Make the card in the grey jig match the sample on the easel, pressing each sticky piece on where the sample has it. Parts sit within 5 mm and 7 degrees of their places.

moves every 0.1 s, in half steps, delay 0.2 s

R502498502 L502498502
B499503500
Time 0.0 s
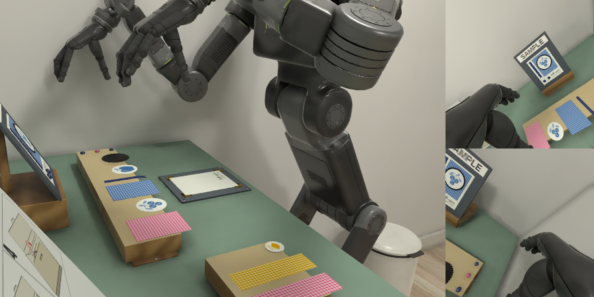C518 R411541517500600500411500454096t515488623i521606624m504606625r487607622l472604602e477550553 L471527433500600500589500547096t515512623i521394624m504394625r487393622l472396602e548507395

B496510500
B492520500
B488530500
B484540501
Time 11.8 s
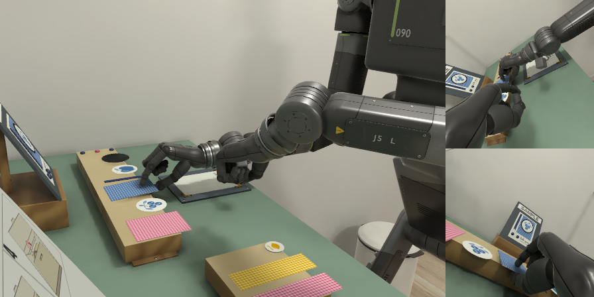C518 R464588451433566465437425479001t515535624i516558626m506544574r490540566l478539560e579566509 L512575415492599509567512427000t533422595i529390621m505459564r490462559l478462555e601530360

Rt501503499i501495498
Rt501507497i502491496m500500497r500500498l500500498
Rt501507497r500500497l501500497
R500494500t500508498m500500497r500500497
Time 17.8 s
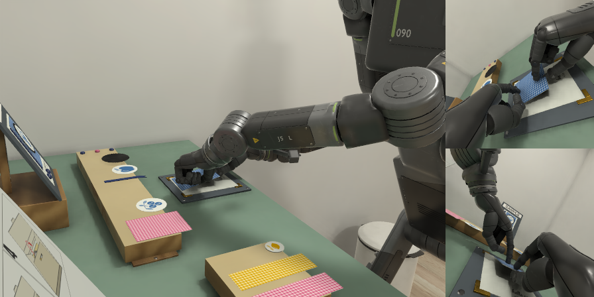C518 R496591482430563465439423482000t515536625i517552625m506545564r490543557l478541552e614561529 L489597460490599510567514427000t533422595i529388621m505459564r490462559l478462555e573530400

R504496500t501497499i499507500m500500502r500500502l500499502
R510498503t501497499m500499507r500500504l500499504 Li500504501
R512498505t500499499r500500504l500499503
R512498507i499502501m500501504r500498505 Li500505502
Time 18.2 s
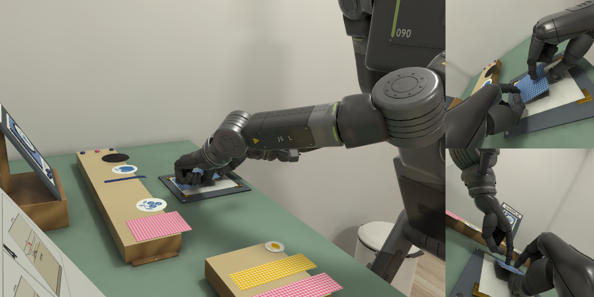C518 R496590481430563465439423482004t515531625i516557625m506545565r490542558l478541553e614561529 L489597460490599511567514427000t533422595i529388621m505459564r490462559l478462555e573530400

R512498507m500500502l500500502
R514498507t500502500m500500502r500498503 Li500506502
R512498505t500503500r500500502l501500502
R512498505m500500502r500500502l501500502 L502508496i499506502
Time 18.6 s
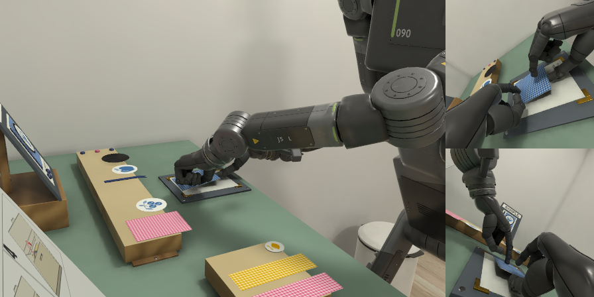C518 R498591483430563465439423482009t515529624i515561626m506544571r490541564l478540556e616560530 L489597460490599510567514427000t533422595i529389621m505459564r490462559l478462555e573530400

R512500505t500502500
R512500505
R514500505l500499501 Li499504501
R518496507 L502502496
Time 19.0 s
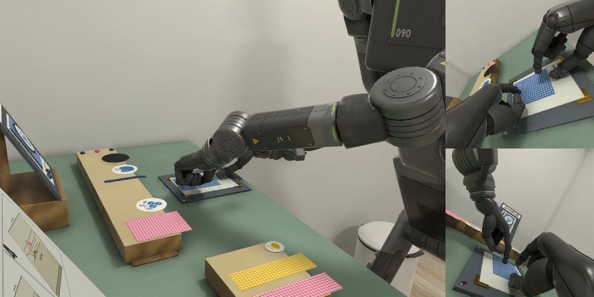C518 R501590484430563465439423482006t515532624i515561626m506544573r490540566l478540559e618559531 L489598460491599510567514427000t533422595i529391621m505459564r490462559l478462555e573530400

R523488510 L502492496
R523478510 L504482498
R520474507 L518480505i500504502
R514476505l501500500 L533486514i500499500
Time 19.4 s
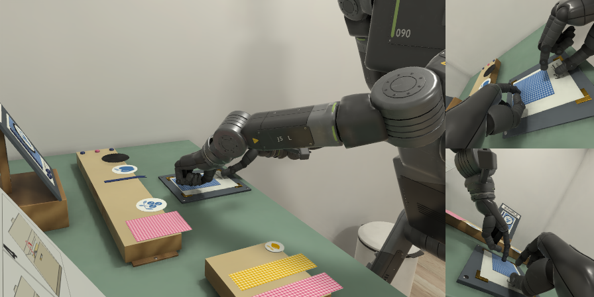C518 R504590486430563465439423482006t515532624i515561626m506544574r490540566l478539560e622557532 L490597460491599509567513427000t533422595i528391621m505459564r490462559l478462555e573530400

R508484503 L537500517i500496499
L529508514
L518518507
R500498498 L508518503
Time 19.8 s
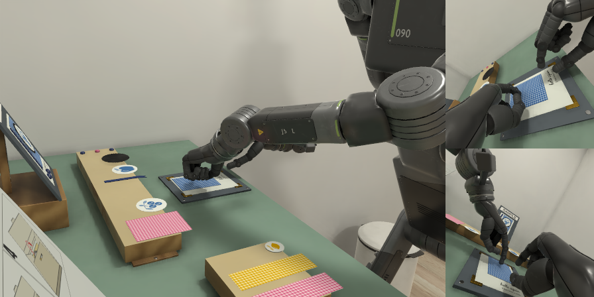C518 R507586487430563465439423482006t515532624i515561626m506544574r490540566l479539560e625555534 L494595463491599509567512427000t533422595i528393622m505459564r490462559l478462555e574529395

L500512498
L500508498i501501500
hold
hold
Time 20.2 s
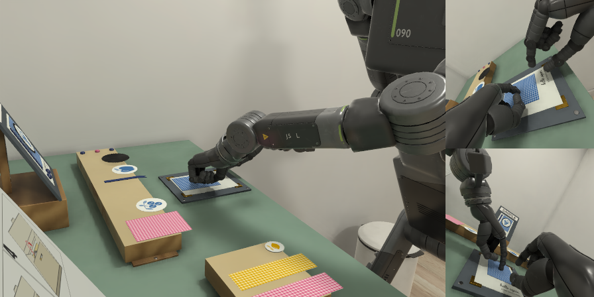C518 R507585487430563465439423482006t515532624i515561626m506544574r490540566l479539560e625555534 L496598464491599509567513427000t533422595i528389621m505459564r490462559l478462555e575531396

hold
hold
Li500502501
R498500500
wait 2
R498500498 Li501503502
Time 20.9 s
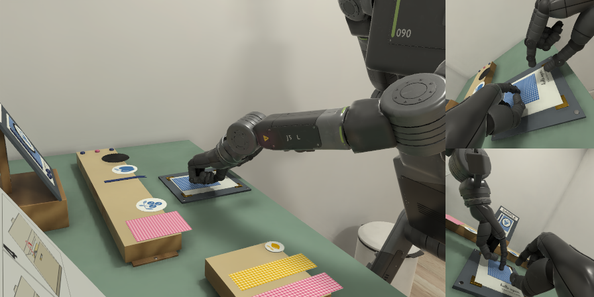C518 R507586487430563465439423482006t515532624i515561626m506544574r490540566l479539560e625555534 L496598464491599510567513427000t533422595i529389621m505459564r490462559l478462555e575531396

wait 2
L502508498i500501501
L502510498i500501500
hold
L500510498
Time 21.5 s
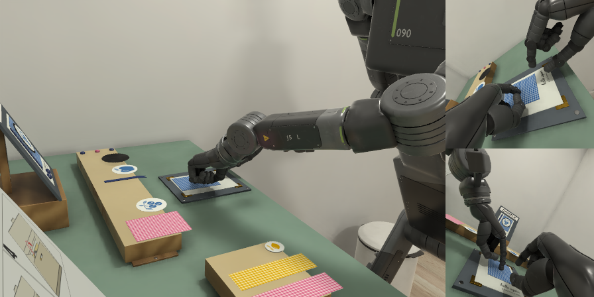C518 R507586487430563465439423482006t515532624i515561626m506544574r490540566l479539560e625555534 L496598464491599510567514427000t533422595i529389622m505459564r490462559l478462555e575531395

Li500503501
Li500504501
Li500504501
R494500496t500495500i500505499 L502502498i500504502
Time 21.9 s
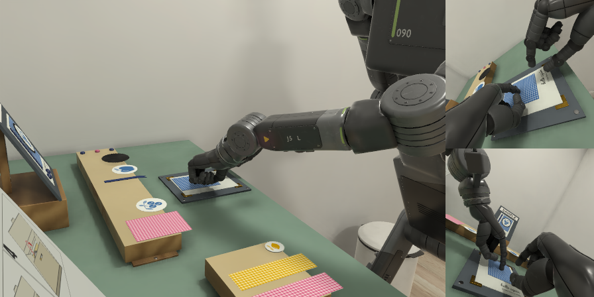C518 R507586487430563465439423482006t515532624i515561626m506544574r490540566l479539560e625555534 L496598464490599510567514427000t533422595i529389621m505459564r490462559l478462555e575532396

R484500493 L502492498i500505502
R465500484i500504500 L503472490
R444500474502500498500 L503448478e495470462
R422500465502498498500 L507436452i500499500
R408500460502498498500 L517442423i500497499
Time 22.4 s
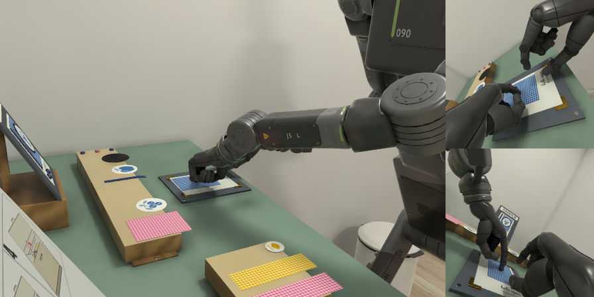C518 R504586486430563465439423482012t515527624i515566625m506544574r490540566l479539560e622556534 L497596464491599509567513427000t533422595i529393622m505459564r490462559l478462555e575531394

R401502457502498498500 L523454401
R401502455502498498500 L525456395
R407500458502498498500 L525458399
R414500462502498498500 L522460407
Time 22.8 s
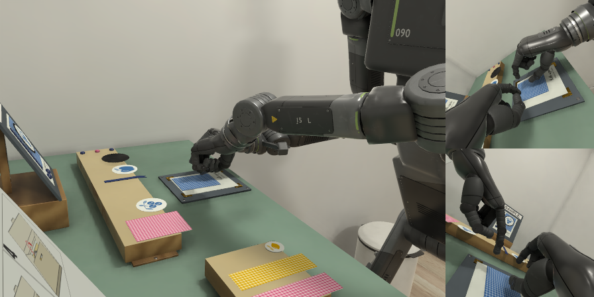C518 R487587479432564465438424481013t515527624i515566626m506544574r490540566l479539560e604563531 L499585451491599508568512427000t533422595i529391622m505459564r490462559l478462555e578525380

R432498471502498498500 L519468427e530476446
R451500481 L515478449e521480463
R475498490 L510486473
L505492488
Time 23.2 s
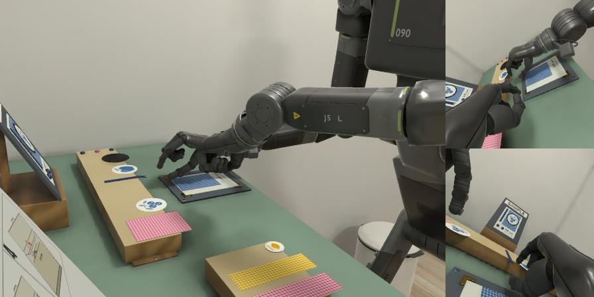C518 R469587471433565465438425479013t515527624i515566626m506544574r490540566l479539560e586566527 L504578433491599509567512427000t533422595i529391621m505459564r490462559l478462555e586521366

R500498498
hold
hold
hold
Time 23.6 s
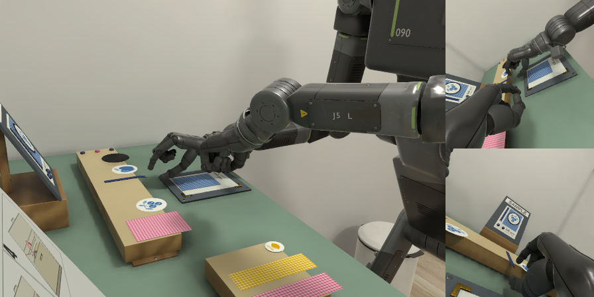C518 R466587470433566465437425479013t515527624i515566626m506544574r490540566l479539560e582565526 L505576429492599509567512427000t533422595i529391621m505459564r490462559l478462555e587519363

hold
R504496500
R506496500
hold
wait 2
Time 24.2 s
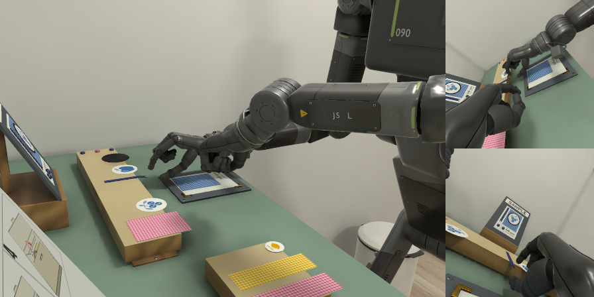C518 R466587470433566465438425479013t515527624i515566626m506544574r490540566l479539560e582565526 L504576429492599509567512427000t533422595i529391621m505459564r490462559l478462555e587519363

R490500493
R479504489
R467502482
R465502480
R467498482
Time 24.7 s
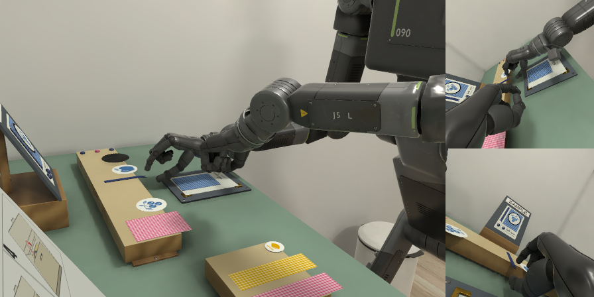C518 R463588469433566465438425479013t515527624i515566626m506544574r490540566l479539560e581566525 L505576429492599509567512427000t533422595i529391621m505459564r490462559l478462555e587519363

R475498486
R486498493
hold
hold
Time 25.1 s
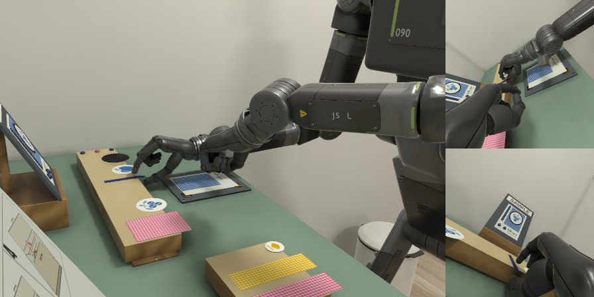C518 R457588465433566465438425479013t515527624i515566626m506544574r490540566l479539560e574565521 L504576429492599509567512427000t533422595i529391621m505459564r490462559l478462555e587519363

R502496500
hold
Rt500505500i500495500
hold
Ri500494500
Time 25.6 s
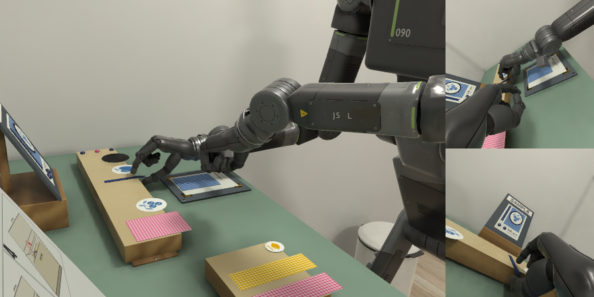C518 R457588465433566465438425479013t515527624i515566626m506544574r490540566l479539560e573565521 L504576429492599509567512427000t533422595i529391621m505459564r490462559l478462555e587519363

Rt500504500i501494500
Ri501494500
Rt500504500i501494500
Rt500504500i501494500
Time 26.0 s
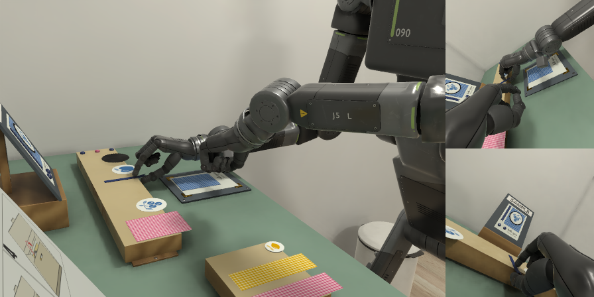C518 R457588465433566465438425479002t515534624i516557626m506544574r490540566l479539560e573565521 L504576429492599509567512427000t533422595i529391621m505459564r490462559l478462555e587519363

Rt500504500
Rt500504500i500499499
Rt500504500
Rt500504500
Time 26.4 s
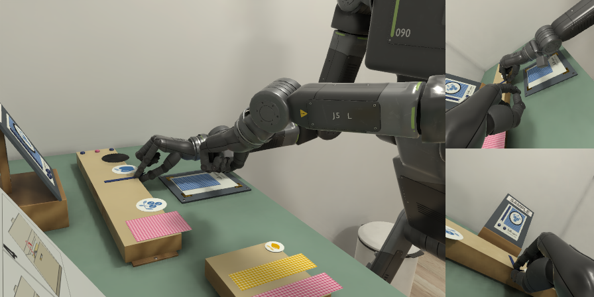C518 R457588465433565465438425479000t515538624i517553626m506544574r490540566l479539560e573565521 L504576429492599509567512427000t533422595i529391621m505459564r490462559l478462555e587519363

Rt500502499i500496499
Rt500506498i501492498m500500498r500500498l500500498
Rm500500497r500500497
R502492500m500500497r500500497l501500497
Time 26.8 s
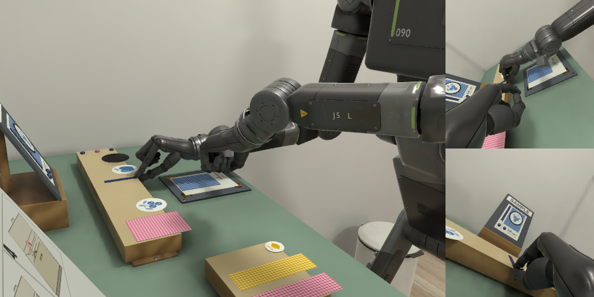C518 R457588465433565465438425479000t515539625i516552626m506544574r490540566l479539560e573565521 L505576429492599509567512427000t533422595i529391621m505459564r490462559l478462555e587519363

R500482498m500500497r500500497
R496466496m500500497r500500497l501501498
R492450495m500500497r500500497l500501498
R488440493m500500497r500501498
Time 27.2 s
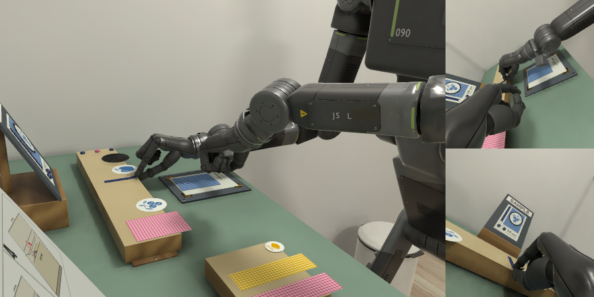C518 R457587465433566465437425479000t515539624i517551626m506544570r490540562l479539556e573565521 L504576429492599509567512427000t533422595i529391621m505459564r490462559l478462555e587519363

R487426491t501508497r500501498l500501498
R503426492500500504500
R529432492497500508500
R567454488493500512500 L498500500
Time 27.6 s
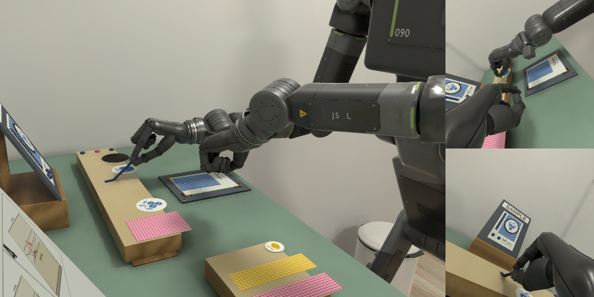C518 R454575463433565465438425479000t515538625i517550625m506544566r490541560l479540554e569564524 L504576429492599509567512427000t533422595i529391621m505459564r490462559l478462555e587519363

R599478487491500515500 L490504501
R615498490491500519500 L476510504
R619510496491500519500 L459514511
R608520507493500516500 L445520514
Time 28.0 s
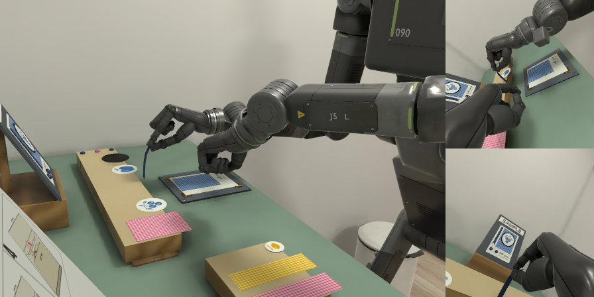C518 R467568461428558462444419482000t515538624i517550625m506544566r490541559l479541553e580566523 L503577429492599509567512427000t533422595i529391621m505459564r490462559l478462555e587519364

R591530520 L439522516
R570532527498498504500e569486519 L445520512
R547526521e540488525 L463512510
R527516514e521494519 L480506505
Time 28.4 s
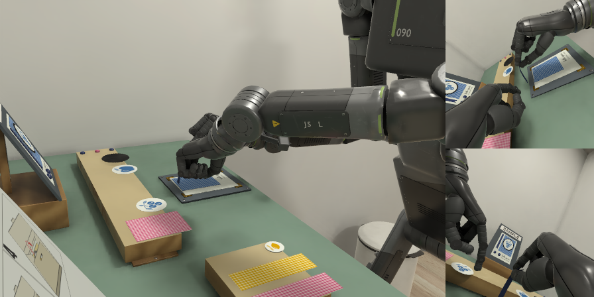C518 R487572463423551460451414485000t515538624i517550625m506544566r490541559l479541553e604565518 L492581432492599509567512427000t533422595i529391621m505459564r490462559l478462555e580521374

R514506505e509496509 L492500501
R506502500e502500504
Re500500502
hold
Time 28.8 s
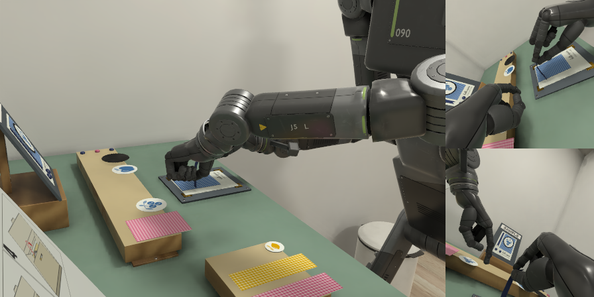C518 R492575466423550459451414485000t515538624i517550625m506544566r490541559l479541553e610563521 L488583433492599509567512427000t533422595i529391621m505459564r490462559l478462555e576522379

hold
hold
R497506492
R495516488e491504489
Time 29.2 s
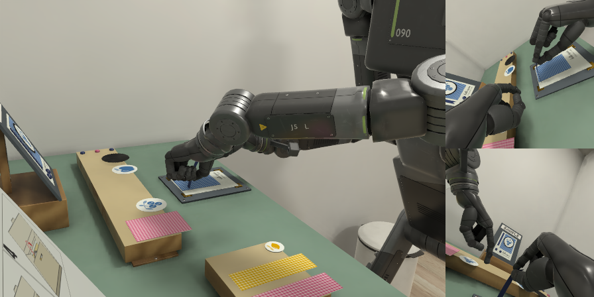C518 R492575466424550459451414485000t515538624i517550625m506544566r490541559l479541553e610563522 L488583433492599509567512427000t533422595i529391621m505459564r490462559l478462555e576522379

R505524492500502500500e498500498
R520526505
R529526516
R531526518500500498500t502508498i501496499r500501499e518492525 L504500502
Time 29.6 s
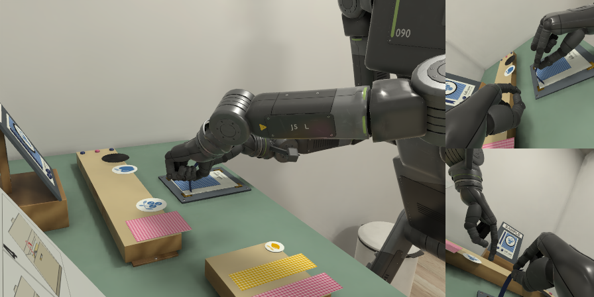C518 R492578464423550460451414486000t515538624i517550625m506544566r490541559l479541553e609563520 L488583433492599509567512427000t533422595i529391621m505459564r490462559l478462555e576522379

R529528518502500496500e514492529 L507504509
R527530516505500492500 L511510519
R523530514507500488500 L520524537
R519530511507500484500 L529534552
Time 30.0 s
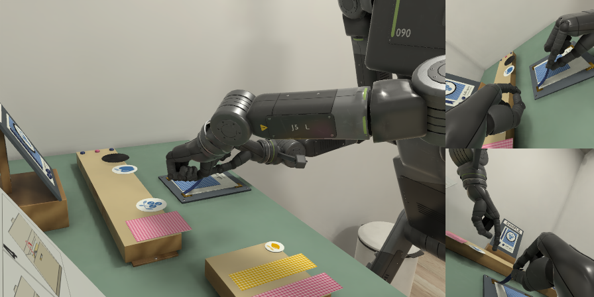C518 R498584468424552460450415485000t515539625i517551625m506544566r490542559l479541553e612562525 L489583434492599509567512427000t533422595i529391621m505459564r490462559l478462555e576522379

R515526509507500484500 L534542560
R512524507507500486500 L530542558
R508514505505500492500 L521544546
L510540533e498516526
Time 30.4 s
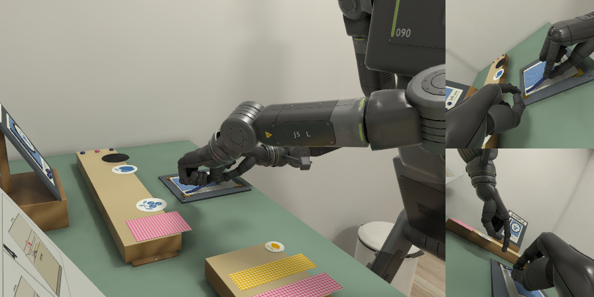C518 R501590470430561463442421481000t515539625i517551625m506544566r490542559l479541553e615560527 L494590444492599508567512427000t533422595i529391621m505459564r490462559l478462555e577526382

L503534514
L502522506
L502514498
R500498498
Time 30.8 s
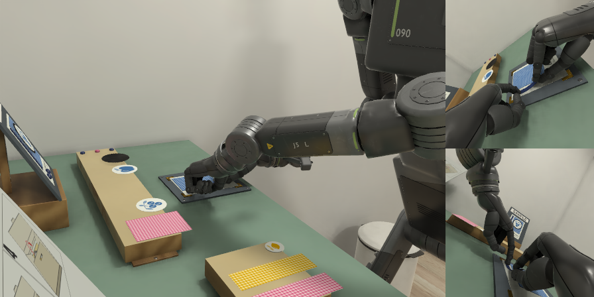C518 R502592471431563464440422480000t515539625i517551625m506544566r490542559l479541553e616560527 L496597450491599509567512427000t533422595i529390621m505459564r490462559l478462555e577529387

hold
hold
hold
hold
